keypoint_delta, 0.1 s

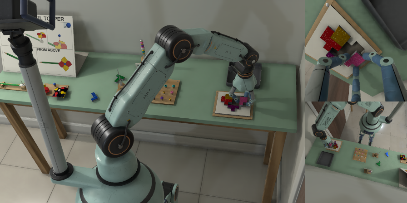R 245 1210 1090, 2 100 0, 100 -2 1, 36, tips 0 -25 146, 23 13 146, -22 13 147. Base. Camera 1239, -9 73 68, 99 12 0

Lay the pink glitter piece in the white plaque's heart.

R500502500504500500495500500t500500499i498499500m501499499 B500500500
